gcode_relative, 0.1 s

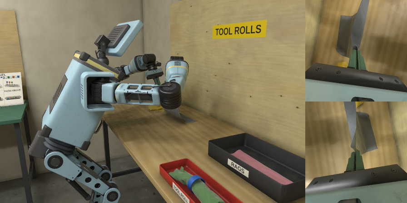R 514 -143 204, 15 43 -89, 99 1 17, 3. L 516 83 202, 14 -42 -89, -99 0 -16, 2. Base. Camera -137 -1403 501, 37 90 -24, 92 -38 -2

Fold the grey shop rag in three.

T1 G91 G1 X-12.1 Y0.8 Z-8.9 A-1.1 B1.7 C-0.1 S5.6
T2 G91 G1 X-12.4 Y-0.4 Z-9.2 A1.1 B1.3 C0.0 S4.6
